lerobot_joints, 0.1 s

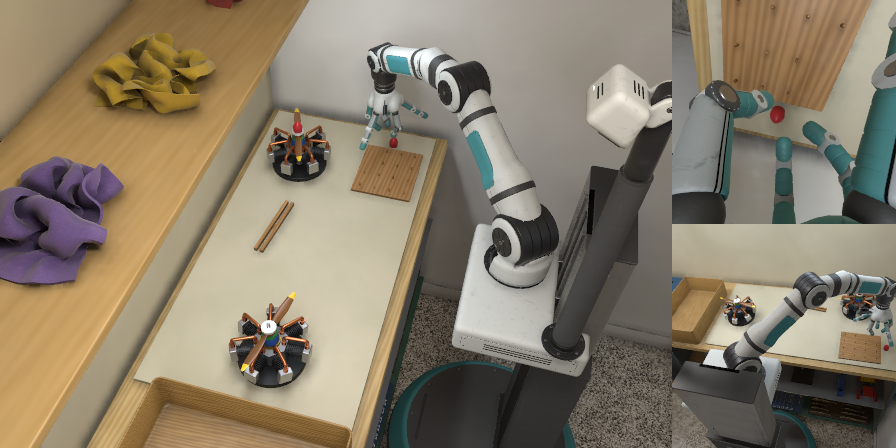R joints 48 50 67 -6 65 -4, 483 -512 135, -10 -3 -99, 75 -66 -6, 41, tips 0 -29 146, 113 -36 129, 16 23 146, -17 23 146, -113 -37 129. Torso joints 729. Base. Camera 172 1082 1487, 19 -64 -74, -96 -28 0
{"j1.pos": 48.4, "j2.pos": 50.5, "j3.pos": 67.3, "j4.pos": -5.9, "j5.pos": 64.9, "j6.pos": -4.3, "grip.pos": 26, "thumb_x.pos": 0.0, "thumb_y.pos": -29.1, "thumb_z.pos": 146.2, "index_x.pos": 113.0, "index_y.pos": -36.4, "index_z.pos": 129.1, "middle_x.pos": 16.4, "middle_y.pos": 22.7, "middle_z.pos": 146.5, "ring_x.pos": -16.9, "ring_y.pos": 23.2, "ring_z.pos": 146.3, "little_x.pos": -112.9, "little_y.pos": -36.9, "little_z.pos": 129.0, "t1.pos": 728.7, "forward.pos": 0.0, "left.pos": 0.0, "turn_left.pos": 0.0}

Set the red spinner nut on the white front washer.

{"j1.pos": 51.8, "j2.pos": 61.1, "j3.pos": 54.6, "j4.pos": -5.2, "j5.pos": 66.9, "j6.pos": -8.2, "grip.pos": 26, "thumb_x.pos": 0.0, "thumb_y.pos": -29.1, "thumb_z.pos": 146.2, "index_x.pos": 112.3, "index_y.pos": -36.3, "index_z.pos": 129.4, "middle_x.pos": 16.5, "middle_y.pos": 22.9, "middle_z.pos": 146.6, "ring_x.pos": -16.7, "ring_y.pos": 22.8, "ring_z.pos": 146.4, "little_x.pos": -112.8, "little_y.pos": -36.9, "little_z.pos": 129.1, "t1.pos": 728.7, "forward.pos": 0.0, "left.pos": -0.2, "turn_left.pos": 0.0}
